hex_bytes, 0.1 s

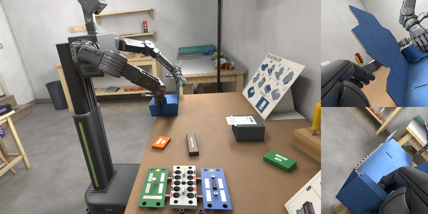R -54 467 1094, 0 100 -1, 5 1 100, 22, tips 14 24 104, 18 59 105, 4 58 105, -10 56 101, -23 56 92. L 95 435 1409, -6 79 -62, -31 57 76, 81, tips 12 8 104, 17 -86 105, 3 -88 105, -10 -88 102, -23 -86 86. Base. Camera 1360, -4 38 93, 100 10 0

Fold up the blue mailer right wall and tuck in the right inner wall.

8007F7808800800800EA580080080080080080080080080080080080080080080082E79F86787B88579D000800800800800800800800800800800800800800800800800800800
